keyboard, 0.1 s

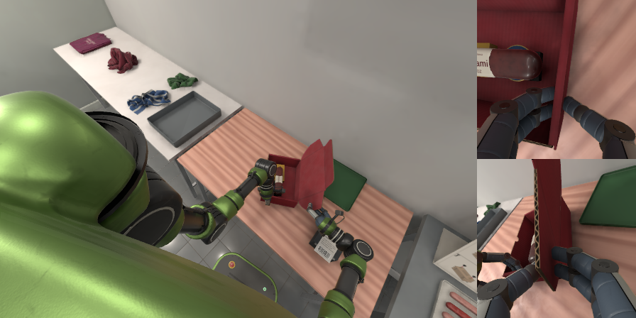R 340 836 289, -14 48 87, 89 45 -10, 0, tips 0 -13 144, 12 2 144, -12 2 145. L 163 928 373, 27 95 13, -19 18 -96, 4, tips 0 14 145, 12 -7 146, -12 -7 146. Base. Camera 1005, 0 84 55, 100 0 0

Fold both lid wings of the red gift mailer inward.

R> d4 r2 k1 q2 l2 L> d4 s10 k1 q3 x4
